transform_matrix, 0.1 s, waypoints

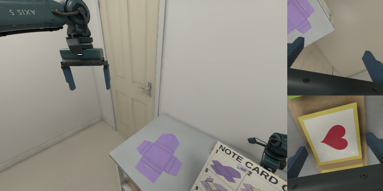R 431 -619 29, -1 0 -100, 61 -79 -1, 110. L 502 157 482, 0 0 -100, 0 100 0, 110. Base. Camera 121 -6 630, 89 -5 -45, -6 -100 0
right matrix: 0.794 0.608 -0.007 0.431 0.608 -0.794 0.002 -0.619 -0.004 -0.006 -1.000 0.029; gripper: 0.110
left matrix: -1.000 0.000 0.001 0.502 0.000 1.000 0.000 0.157 -0.001 0.000 -1.000 0.482; gripper: 0.110
base: 0.000 0.000 0.000

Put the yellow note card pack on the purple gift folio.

right matrix: 0.794 0.608 -0.007 0.431 0.608 -0.794 0.002 -0.619 -0.005 -0.005 -1.000 0.029; gripper: 0.082
